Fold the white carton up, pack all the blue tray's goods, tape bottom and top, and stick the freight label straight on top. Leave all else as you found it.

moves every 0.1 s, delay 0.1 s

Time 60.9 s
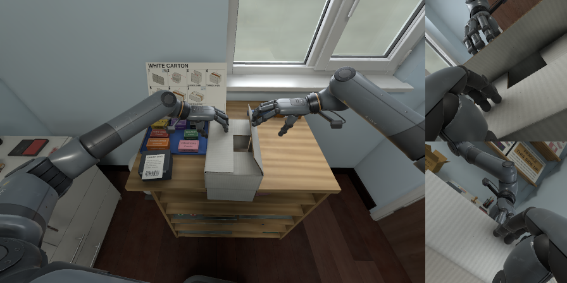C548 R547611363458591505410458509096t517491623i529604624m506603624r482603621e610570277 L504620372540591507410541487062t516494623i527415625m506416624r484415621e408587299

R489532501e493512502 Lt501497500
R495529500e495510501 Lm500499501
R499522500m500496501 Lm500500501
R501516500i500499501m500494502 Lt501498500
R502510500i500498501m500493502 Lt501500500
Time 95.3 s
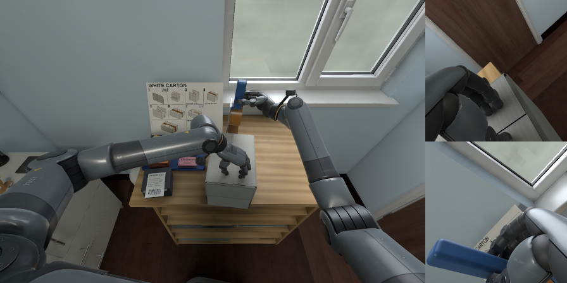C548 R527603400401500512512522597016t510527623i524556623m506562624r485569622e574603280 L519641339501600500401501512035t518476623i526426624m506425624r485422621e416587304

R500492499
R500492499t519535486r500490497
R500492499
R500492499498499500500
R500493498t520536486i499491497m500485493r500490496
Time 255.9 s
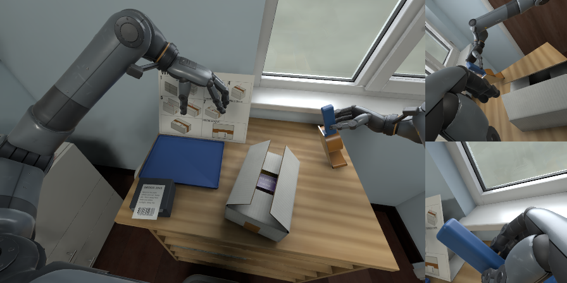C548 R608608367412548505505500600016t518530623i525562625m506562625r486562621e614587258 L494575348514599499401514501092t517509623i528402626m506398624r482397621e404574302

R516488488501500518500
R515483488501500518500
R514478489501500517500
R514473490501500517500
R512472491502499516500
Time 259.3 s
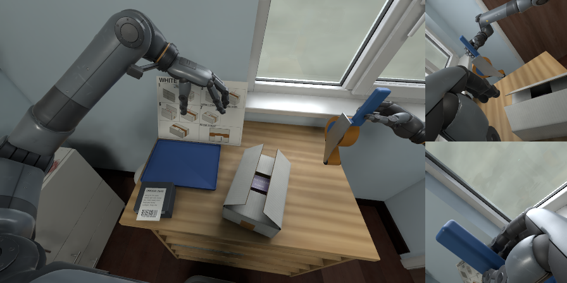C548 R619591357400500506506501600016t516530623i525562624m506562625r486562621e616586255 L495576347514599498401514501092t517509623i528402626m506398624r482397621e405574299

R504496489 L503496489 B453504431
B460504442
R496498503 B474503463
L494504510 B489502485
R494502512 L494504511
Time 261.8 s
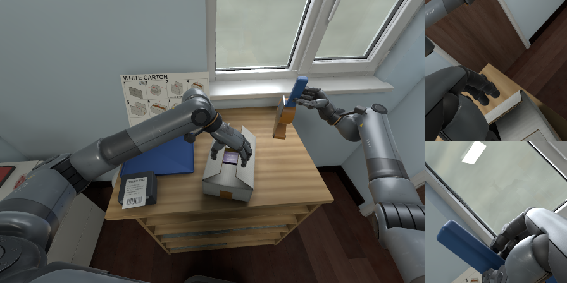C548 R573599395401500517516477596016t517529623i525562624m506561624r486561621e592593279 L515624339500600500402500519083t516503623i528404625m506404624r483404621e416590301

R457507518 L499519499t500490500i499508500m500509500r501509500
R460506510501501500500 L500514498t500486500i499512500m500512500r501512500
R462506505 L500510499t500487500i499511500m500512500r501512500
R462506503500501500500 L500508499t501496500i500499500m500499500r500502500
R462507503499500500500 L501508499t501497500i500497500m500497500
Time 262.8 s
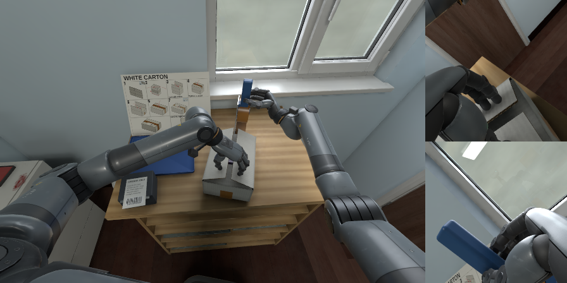C548 R532606403402500519518478596016t517529623i525562624m506561624r486561621e574599283 L515635339500600501402500519052t517484623i527416625m506415624r484419621e417594299

R493500500 L500510499t501493500i500505500m500505500r500503500
L500510499t501492500i500505500m500505500r500503500
L499510499t501491499i500506499m500505500
L499510499t501490498i500506499m500506499
L499510499t501490498i499507499m500506499
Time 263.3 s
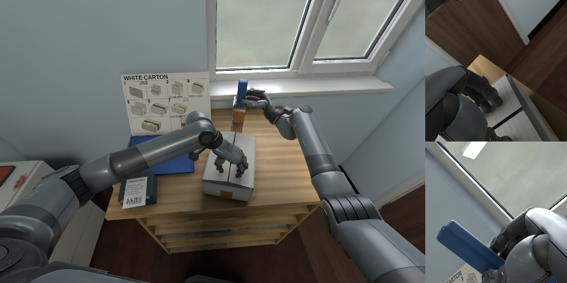C548 R530606403402500519518478596016t517529623i525562624m506561624r486561621e573599283 L515639339500600501402500519040t517478623i526423624m506420624r485422621e418595298

L499510499t501491498i500506499m500507499
L499508499t500497500i500505500m500503500
L499506499t500502501i500503500m500500501
Lt500505501i500501500
Lt500506501i500500501
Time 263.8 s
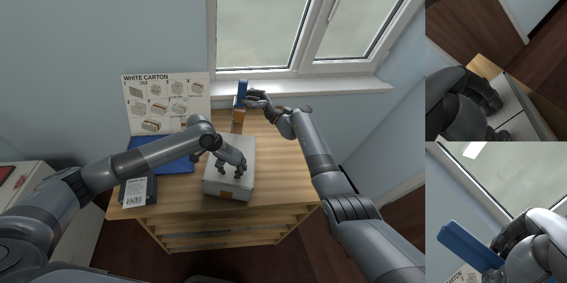C548 R530606403402500519518478596016t517529623i525562624m506561624r486561621e573599283 L515641339501600500402500519032t517474622i526426624m506425624r485422621e418596298

Lt500507501i500499500m500498500
Lt500507501i500498500
Lt500507501
R498500497499500500500 Lt500507501
R497500495497500500500 Li500498501m500499501
R497500493495500501500 Lt499507501
R496498491493500502500 Li500497501
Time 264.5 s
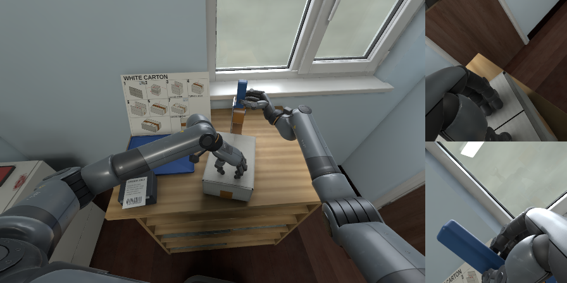C548 R530607402402500519518482597016t517529623i525562624m506561624r486561621e576601281 L515641339500600500402500519035t518477622i526426624m506424624r485422621e418596298

R496500492490500502500
R498499495488500503500
R499499497487500503500
R500499498485500503500t506533487m500487494r500494498
R501499499484500503500
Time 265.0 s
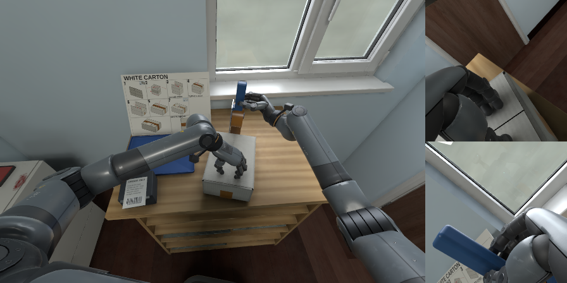C548 R529607399402500519519503598016t513529623i525560624m506562624r486565622e585601277 L515641339500600500402500519037t517478623i526426625m506424624r485422621e418596298

R501499499485499504500
R500499499487499503500t512535486i499487494
R500500499490500502500
Rt516536486i499490496r501488496
R500500499496500501500
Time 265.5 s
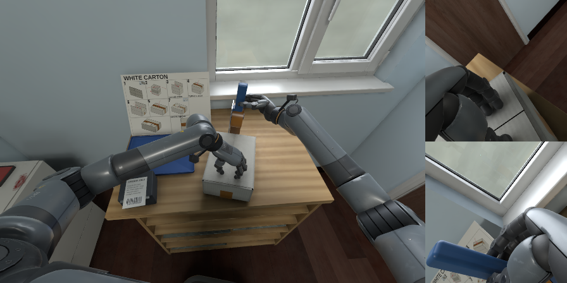C548 R529606398402500519519524595016t509527623i524556623m506563625r485569623e591596277 L515641339500600500402500519037t517478623i526426625m506424624r485422621e418596298

R499499499
R499498499t518536486r501488496
R499495499
R500493499t519536485
R500492499
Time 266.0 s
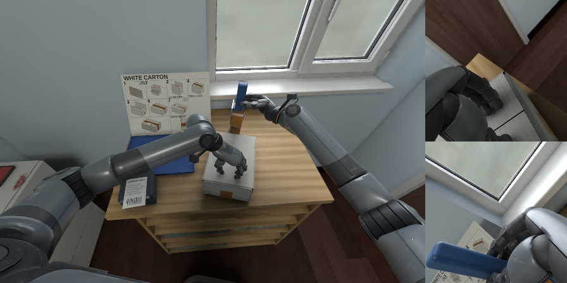C548 R529605398402500520519524595016t509527623i524557623m506563625r485570622e592595277 L515641339500600500402500519037t517478623i526426625m506424624r485422621e418596298

R499492499t520536485r500489496
R499492500
R500492500
R500491499t521537485r500490497e507491502
R499491499e508491502
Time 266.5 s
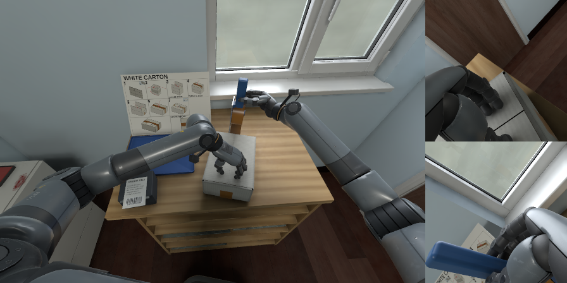C548 R529601398402501520519523595016t510527623i524557623m506563625r485570622e594593278 L515641339500600500402500519037t517478623i526425625m506424624r485422621e418596298

R499492498497499501500e506493501
R500493498
R499493497498500501500t521537484m500485493r500490497
R499494496
R499494496498500501500
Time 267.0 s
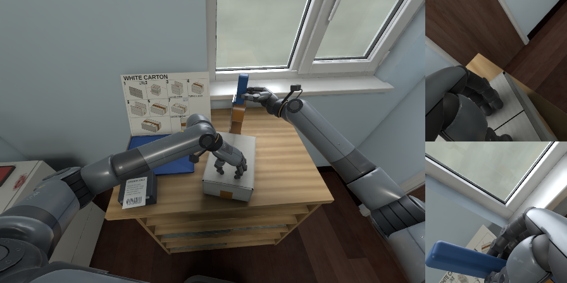C548 R529597397402500519519522596017t512527624i524557623m506563625r485570622e596592277 L515641339500600500402500519037t517478623i526425625m506424624r485422621e418596298

R499494497498500501500
R499495496500499500500
R499496494503499500500
R498498490509500499500
R498499487514500497500
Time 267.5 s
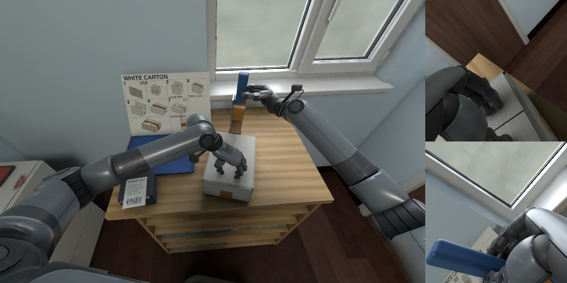C548 R528595395402500519519510598017t515527624i525558623m506563625r485569621e595595275 L515641339500600500402500519037t517478623i526425625m506424624r485422621e418596298

R498500486516500497500
R498500486517500497500
R498501486517500497500
R498500486516500497500t513535485i499485494r500494499
R498499485512500498500
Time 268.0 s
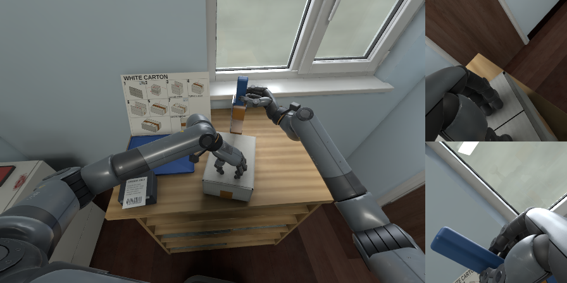C548 R527595388402500519519478596016t521529624i525561624m506562624r486565620e585608267 L515641339500600500402500519037t517478623i526425625m506424624r485422621e418596298

R497497484508500499500t509534485i499483493r500496499
R496498482504500499500
R496498482501500500500e509504486
R497500483
R497501485499499500500t508534485i499484494r500496499
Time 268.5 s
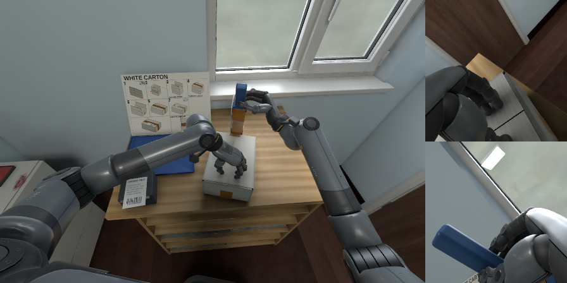C548 R526593379402500520519465592016t521529624i525561624m506562624r486564621e585613260 L515641339500600501402500519038t517479623i526425625m506424624r485422621e418596298

R496501487
R496501487
R497502488497500501500
R498502490
R498503491
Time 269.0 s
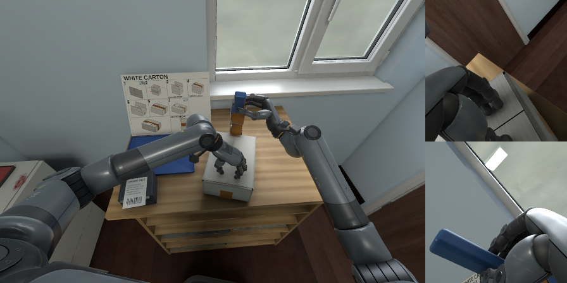C548 R524593372402500520519464591017t519528624i525560624m506563625r486566621e587614255 L515641339500600501402500519038t517479623i526425625m506424624r485422621e418596298

R499505492t509534485i499485494r500493498
R499505493
R499505493
R499505493498499500500
R499505492t508534486m500485493r500493498
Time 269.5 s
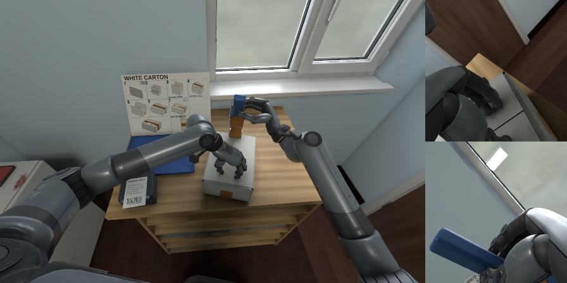C548 R523593367402500519518464591017t519528624i525560624m506563624r486566621e588615251 L515641339500600501402500519039t517479623i526425625m506424625r485422621e418596298

R499505492
R498505491
R498505491
R499505490498500500500
R498505489
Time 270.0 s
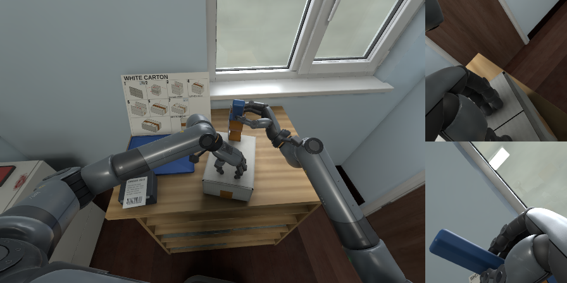C548 R522593362402500519518463591017t518528624i525560624m506563624r486566621e589616246 L515641339500600501402500519039t517479623i526425625m506424625r485422621e418596298

R498506489
R498505490
R499505491t508534486i499486495r500493498
R499505494
R500505497498500500500
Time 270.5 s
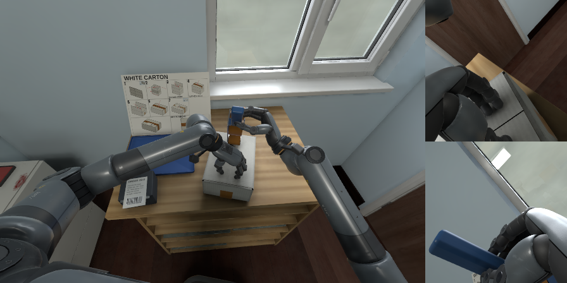C548 R521594356402500519518463591017t518528624i525560624m506563624r486567621e591617241 L515641339500600501402500519039t517479623i526425625m506424625r485422621e418596298

Re508496498
R501504501
hold
hold
Rt508535486i499487495 L499497501
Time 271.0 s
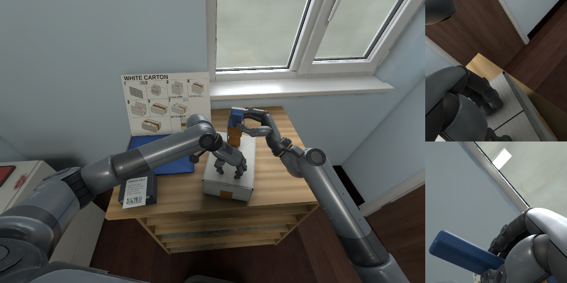C548 R521594355402500519518462591017t518528624i525560624m506563624r486567621e591616241 L515641339500600501402500519039t517479623i526425625m506424625r485422621e418596298

L495491502499500498500
R501505500 L483489512498500490500t500503501m500499500
R500505497 L468493521496500483500
R498505494 L458497527496500478500
R498504492 L457501528496500477500
